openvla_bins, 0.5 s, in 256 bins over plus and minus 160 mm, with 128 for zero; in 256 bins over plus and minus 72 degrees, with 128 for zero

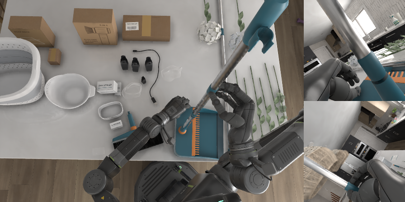R 159 -25 607, -74 -67 0, 66 -73 18, 13, tips 14 30 124, 20 58 125, 4 58 125, -12 58 121, -27 55 109. L 159 33 1183, 48 -8 87, -60 69 40, 8, tips 15 -36 124, 21 -58 126, 3 -59 125, -13 -59 122, -27 -61 109. Camera 2171, 1 -28 -96

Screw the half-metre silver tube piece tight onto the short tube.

129 128 128 128 128 128 1 128 128 128 128 128 128 128 128 128 128 128 128 128 128 128 128 128 128 128 128 128 46 128 128 128 128 128 128 128 128 128 128 128 128 128 128 128
